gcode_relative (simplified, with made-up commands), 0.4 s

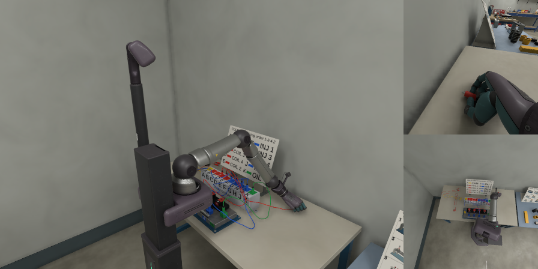R 704 -208 -4, 54 -5 -84, -10 -99 0, 1, tips 18 35 104, 19 58 107, 6 44 70, -10 40 62, -21 39 56. Base. Camera -483 -868 903, 57 76 -32, 79 -61 -4

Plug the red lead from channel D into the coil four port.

G91 G1 X-0.1 Y0.2 Z21.4 A0.0 B0.0 C0.0 S0.0
M100 (thumb) -1.0 -7.0 5.8
M100 (index) -1.5 6.6 5.9
M100 (middle) 0.1 0.1 -3.8
M100 (ring) 0.1 0.3 -3.1
M100 (little) -0.6 0.7 -2.5
